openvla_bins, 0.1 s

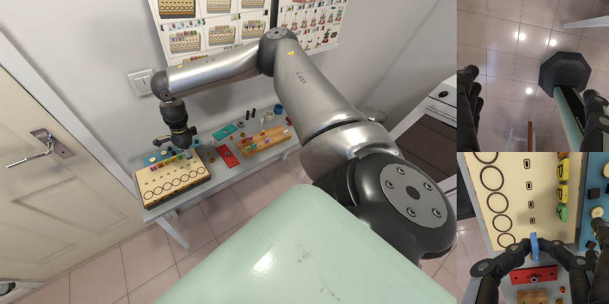R -171 10 684, -3 60 80, -50 -70 51, 1, tips 0 -9 144, 23 78 145, 0 10 145, -23 78 145. L -481 290 279, 0 63 77, 80 -47 38, 126, tips 0 76 145, 23 -74 147, 0 -74 147, -23 -74 147. Base. Head -37 51. Camera 662, 0 -63 -77

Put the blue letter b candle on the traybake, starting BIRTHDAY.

108 137 121 128 128 128 0 128 128 128 128 128 128 128 128 128 128 128 128 128 128 128 128 128 128 255 128 128 128 128 128 128 128 128 128 128 128 128 128 128 128 128 128
